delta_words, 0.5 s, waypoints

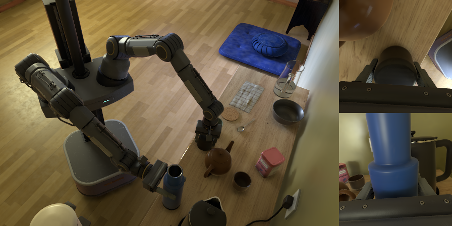R 73 914 441, 88 0 -48, -48 0 -88, 72. L 218 1038 737, 0 100 0, -97 0 25, 72. Camera 1062, 3 75 66, 100 -5 0

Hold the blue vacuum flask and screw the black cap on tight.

R up 26 tipaway 0 close 10 L up 66 close 10
